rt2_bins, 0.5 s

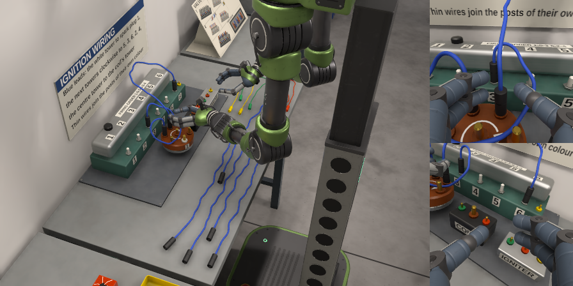R 419 -266 141, 85 40 -34, 50 -82 28, 28, tips 0 -23 146, 12 21 146, -12 22 147. L 514 -37 137, 98 11 -18, 9 -99 -8, 28, tips 0 23 146, 12 -22 146, -12 -22 147. Base. Camera -192 1327 1420, 27 -68 -68, -93 -37 0

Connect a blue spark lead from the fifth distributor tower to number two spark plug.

0 120 153 121 85 170 157 198 128 128 128 128 128 128 128 128 128 75 125 140 129 129 125 199 128 128 128 128 128 128 128 128 128 128 128 128
